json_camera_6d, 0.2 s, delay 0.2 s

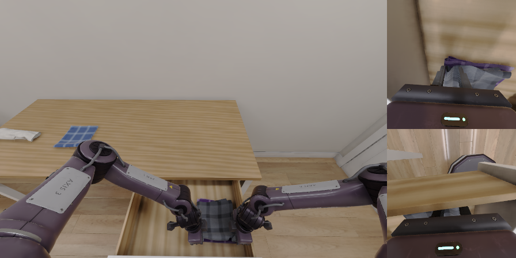R 176 458 634, -12 77 63, 0 63 -77, 30. L 32 458 635, 25 75 61, 0 -63 78, 30. Base. Head 0 45. Camera 1482, 0 -70 -71
{"right": {"position": [0.176, 0.458, 0.634], "rotation": [0.992, 0.096, 0.078, -0.001, 0.635, -0.773], "gripper": 0.030}, "left": {"position": [0.032, 0.458, 0.635], "rotation": [-0.967, 0.196, 0.162, 0.002, -0.630, 0.776], "gripper": 0.030}, "base": [0.000, 0.000, 0.000], "head": [-0.002, 0.786]}

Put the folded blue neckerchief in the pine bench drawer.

{"right": {"position": [0.169, 0.424, 0.605], "rotation": [0.992, 0.097, 0.081, 0.000, 0.641, -0.768], "gripper": 0.036}, "left": {"position": [0.027, 0.424, 0.607], "rotation": [-0.968, 0.193, 0.164, 0.002, -0.641, 0.768], "gripper": 0.036}, "base": [0.000, 0.000, 0.000], "head": [-0.001, 0.786]}
